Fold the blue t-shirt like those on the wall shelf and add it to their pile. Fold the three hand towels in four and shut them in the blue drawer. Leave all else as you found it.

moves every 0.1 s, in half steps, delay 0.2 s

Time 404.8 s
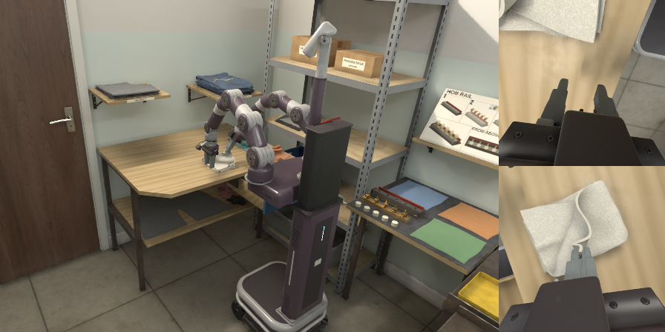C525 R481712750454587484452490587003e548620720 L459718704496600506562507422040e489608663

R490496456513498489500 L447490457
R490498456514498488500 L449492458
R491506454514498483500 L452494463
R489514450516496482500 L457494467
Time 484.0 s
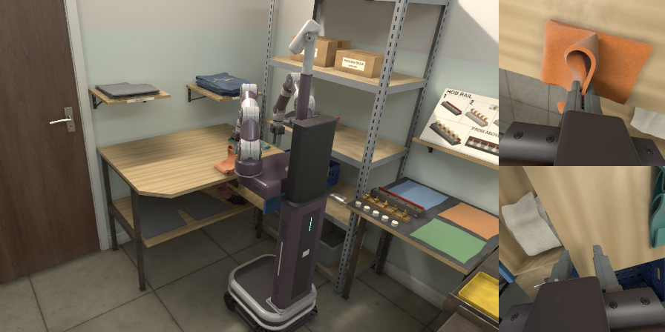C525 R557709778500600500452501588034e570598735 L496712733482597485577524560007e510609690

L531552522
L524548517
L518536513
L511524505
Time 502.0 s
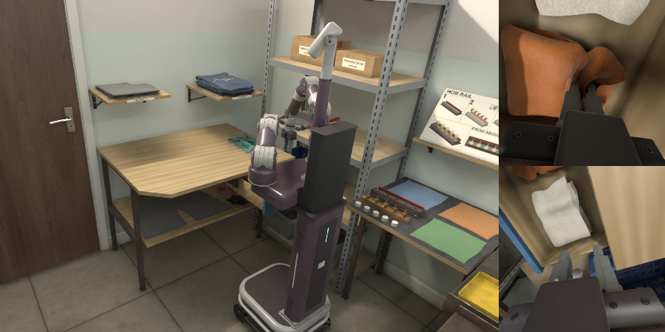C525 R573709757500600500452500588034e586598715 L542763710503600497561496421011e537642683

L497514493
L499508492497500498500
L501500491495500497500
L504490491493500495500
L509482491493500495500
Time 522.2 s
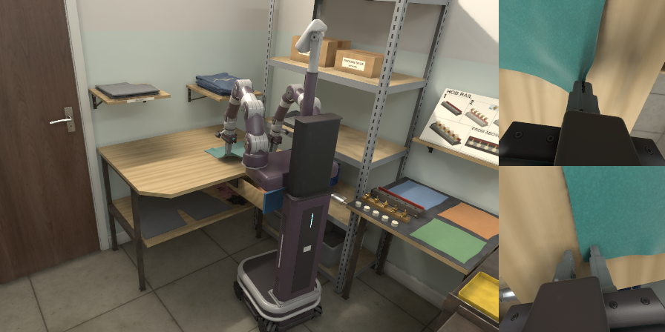C525 R554732799493599509438489578026e575618757 L482716747497600504555505416002e501605703

R497502505505500503496 L500500500
R495502507507500505500
R497502505507500505493
R494502505507500507495
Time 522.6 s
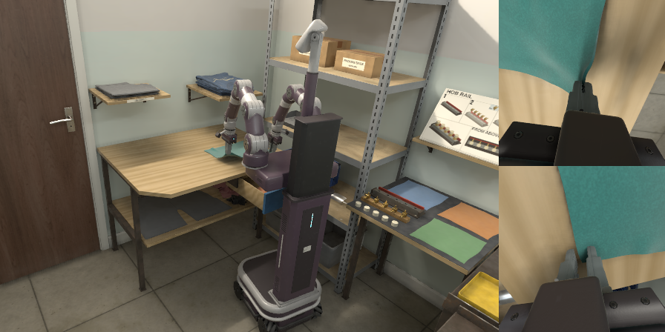C525 R554732799491599511439486578018e576618756 L482716747497600504555505416002e501605703

R495502504507500507496
R495502504508500506500
R493502507510500507500
R494500505510500507500
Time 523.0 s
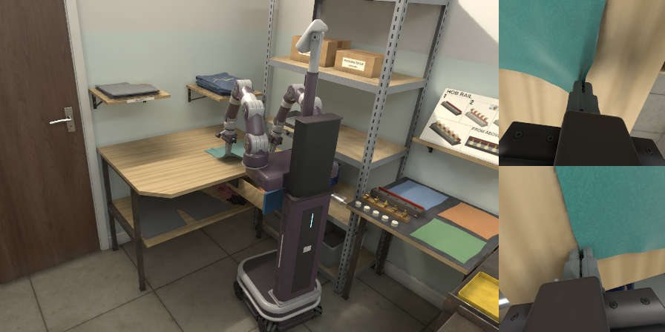C525 R553732800487598516439479577007e576617756 L482716747497600504555505416002e501605703

R495500504510500507500
R495498504
R496496502
R496486499494500498495
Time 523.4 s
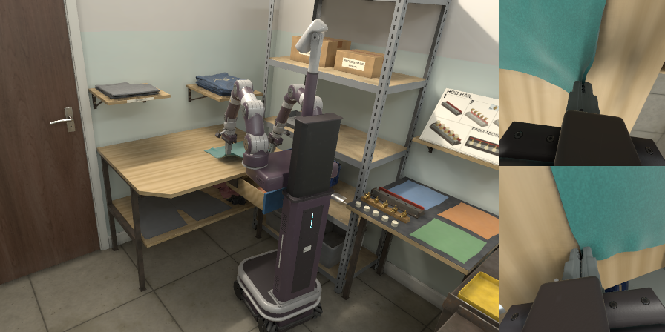C525 R552731801483596522441473576006e577617755 L482716747497600504555505417002e501605703

R495474497486500492500
R498464496479500485500
R500460497478500482500
R501472498485500487500
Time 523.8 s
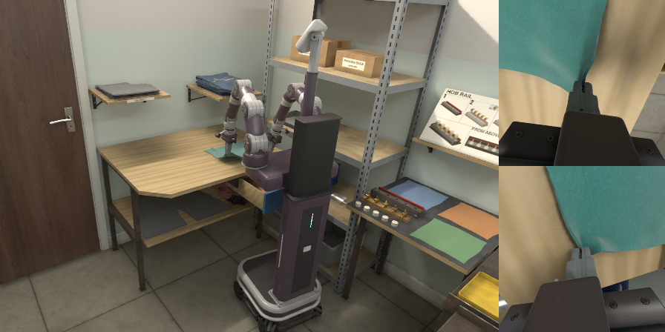C525 R551727801488598513439483577002e576615755 L482716747497600504555505417002e501605703

hold
hold
hold
hold
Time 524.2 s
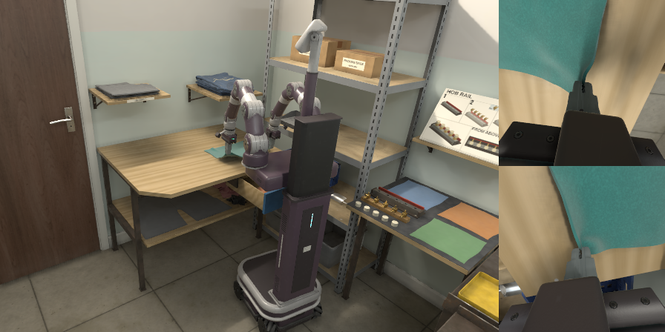C525 R551724801494600506438492578002e575615755 L482716747497600504555505416002e501605703

hold
hold
hold
hold
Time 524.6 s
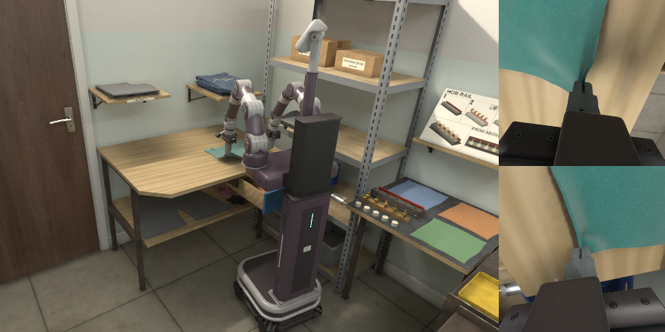C525 R551724801494600506438491578002e575615755 L482716747497600504555505416002e501605703

hold
hold
hold
hold
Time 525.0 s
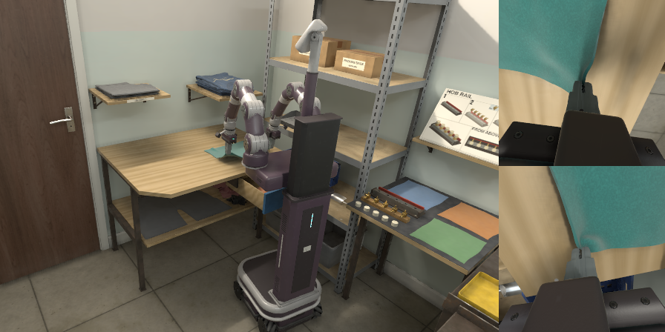C525 R551724801494600506438491578002e575615755 L482716747497600504555505416002e501605703

hold
hold
hold
hold
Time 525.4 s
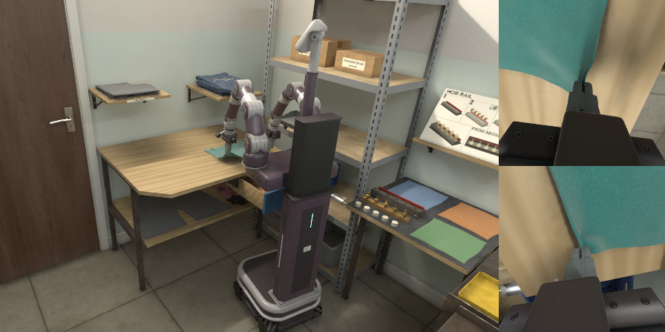C525 R551724801494600506438491578002e575615755 L482716747497600504555505416002e501605703

hold
hold
hold
hold
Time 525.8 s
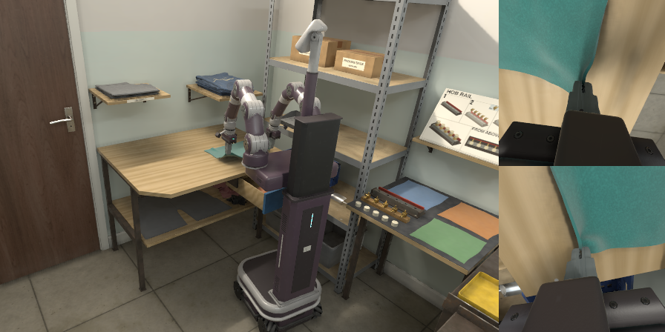C525 R551724801494600506438491578002e575615755 L482716747497600504555505416002e501605703

hold
hold
hold
hold
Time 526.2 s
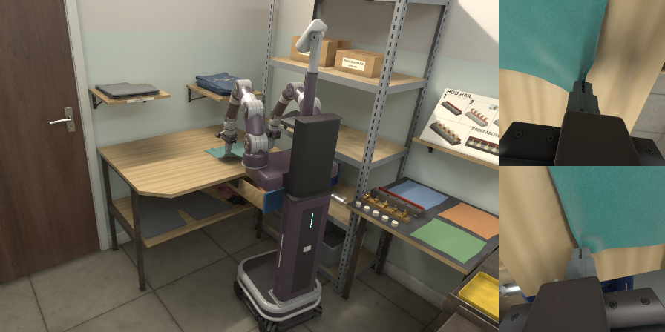C525 R551724801494600506438491578002e575615755 L482716747497600504555505416002e501605703

hold
hold
hold
hold
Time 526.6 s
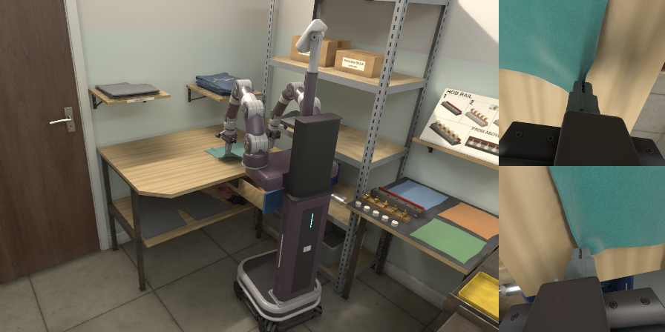C525 R551724801494600506438491578002e575615755 L482716747497600504555505416002e501605703

hold
hold
hold
hold
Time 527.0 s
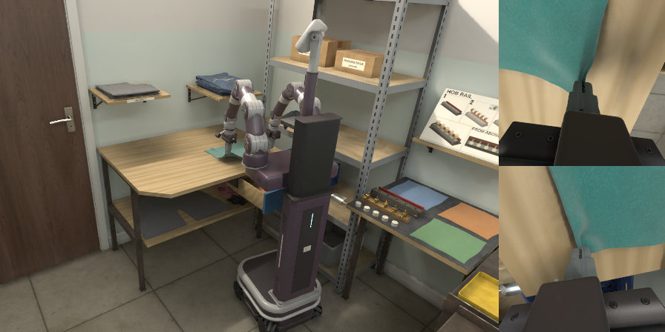C525 R551724801494600506438491578002e575615755 L482716747497600504555505416002e501605703

hold
hold
hold
hold
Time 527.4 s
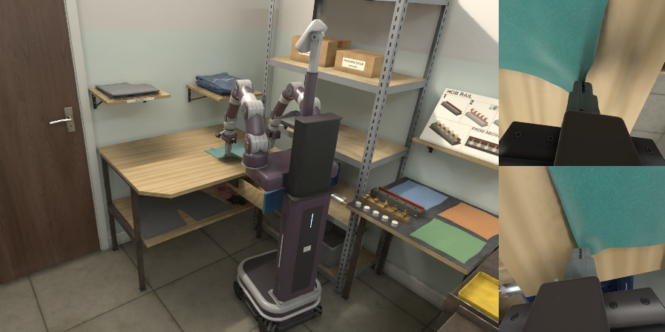C525 R551724801494600506438491578002e575615755 L482716747497600504555505416002e501605703

hold
hold
hold
hold
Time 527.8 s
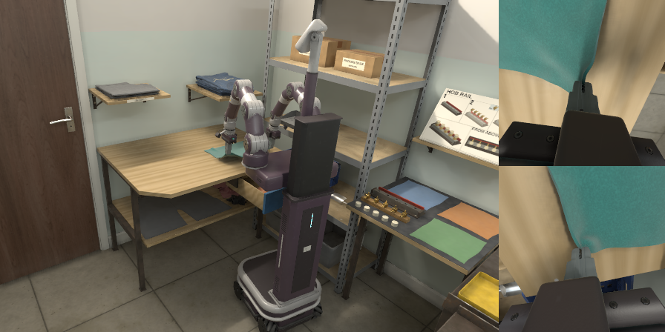C525 R551724801494600506438491578002e575615755 L482716747497600504555505416002e501605703

hold
hold
hold
hold
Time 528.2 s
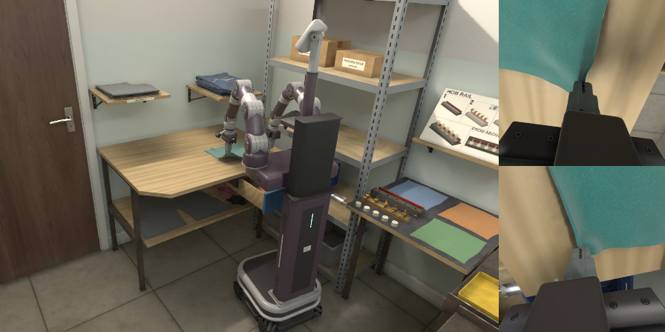C525 R551724801494600506438491578002e575615755 L482716747497600504555505416002e501605703

hold
hold
hold
hold
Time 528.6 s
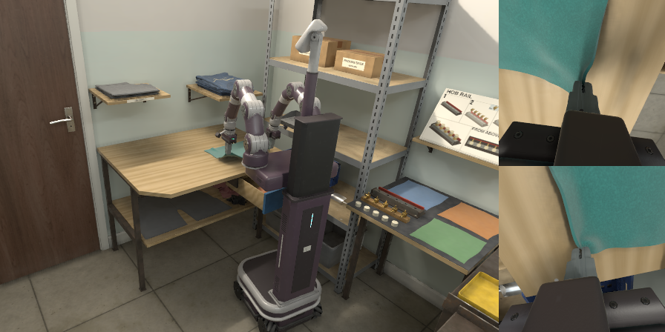C525 R551724801494600506438491578002e575615755 L482716747497600504555505416002e501605703

hold
hold
hold
hold
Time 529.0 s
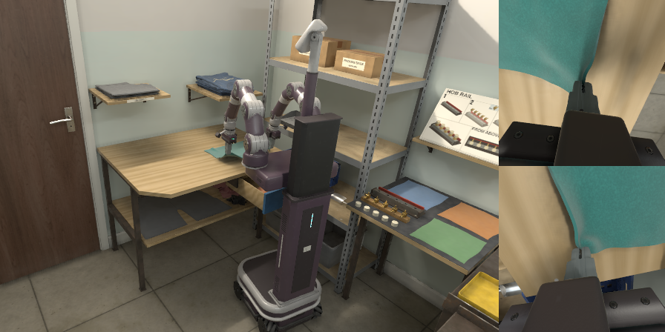C525 R551724801494600506438491578002e575615755 L482716747497600504555505416002e501605703

hold
hold
hold
hold
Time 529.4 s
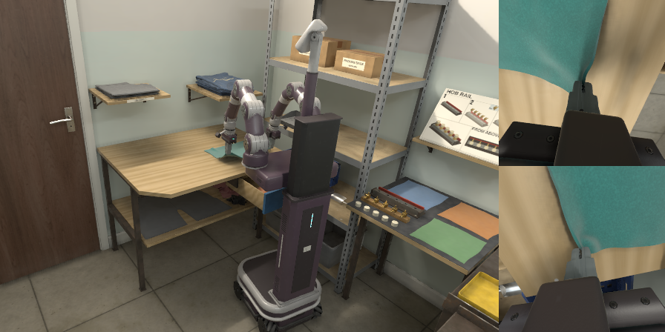C525 R551724801494600506438491578002e575615755 L482716747497600504555505416002e501605703

hold
R499482494 L499490494500498500500
R497466490 L499480492502494501500
R495448487 L498470486502492501500
R493438483 L496464482502492501500
R491432481 L495460479502492501500
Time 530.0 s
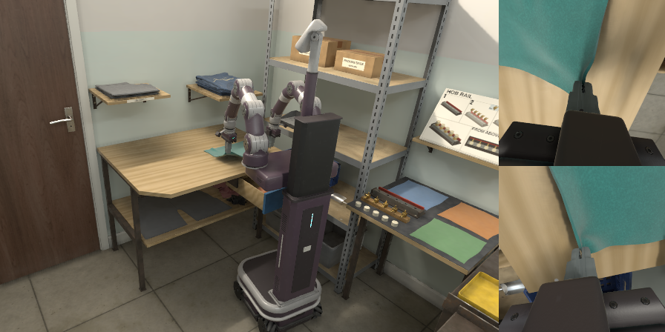C525 R551718800494600507439491578002e576610752 L482713746496600505557506418002e501602700

R490432476 L493456475503492502500
R487430466500500500500 L490450466502494504500
R484432457 L485444455502496504500
R481430447502500501500 L482436446
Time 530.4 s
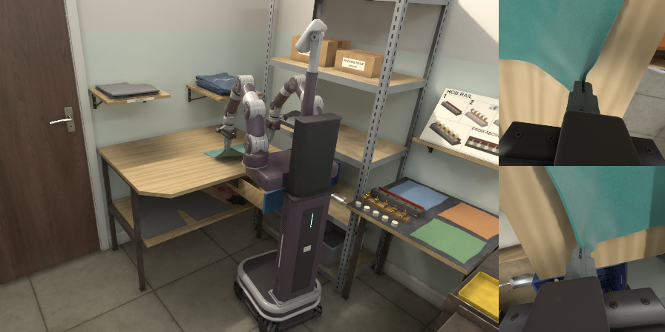C525 R548704795494600507439491578002e577601744 L480704741494600507561509421002e503596692

R479430440503498502500 L480434442502498501500
R478430438 L478432438502500501500
R479432436500500503500 L478432435502500504500
R479436436502500504500 L478436435502500504500
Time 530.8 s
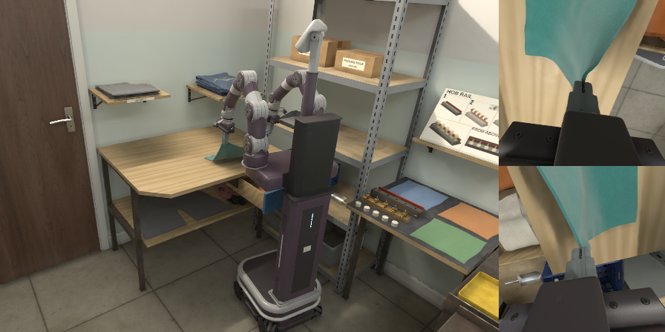C525 R544689783493599510438488578002e580591731 L476690729493599510562512422002e506587678

R480440432502500504500 L477440432502500504500
R479444426502500504500e513486465 L476444427502500504500e531472436
R477450422502500504500 L477450422502498504500
R477452419505500503500 L478454420504498505500
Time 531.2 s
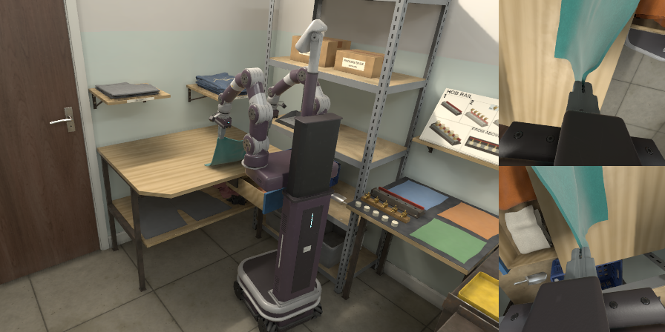C525 R540677769491599512439485578002e585585718 L471678715490599513561516422002e513581662

R478454418504500505500 L477456419504500505500
R479458419504500505500 L478458418502500504500
R482466418502498504500 L481466417502500504500
R487482415 L484480415
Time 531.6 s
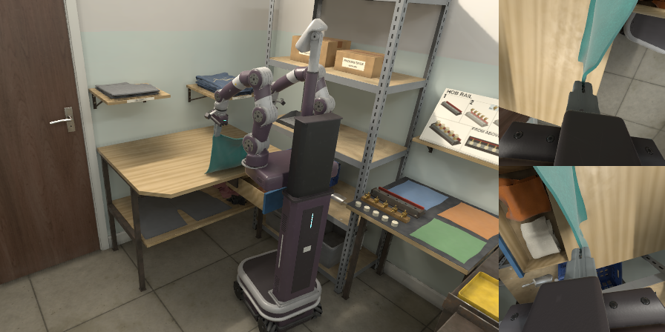C525 R535667753487598516440479577002e592581706 L467669698488598516561520423002e522579651

R493494417 L489494416
R497504432e516490484 L493504431e516500499
R499508453e503494495 L498508452e512494504
R500506476e501496498 L499504474496500499500e503496502
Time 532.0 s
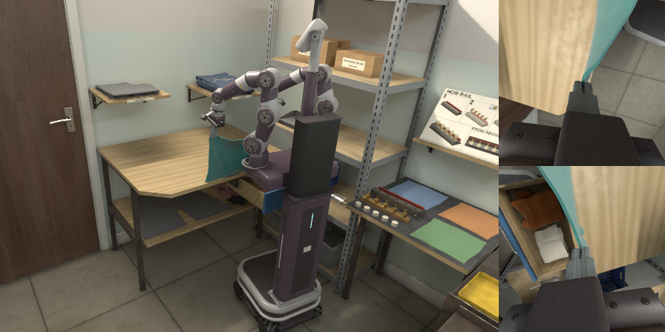C525 R533665736487598517439478576002e597579701 L465667682487598518561522424002e530579649

R501502491 Le500498500
L501500498
hold
L502498501502498501500
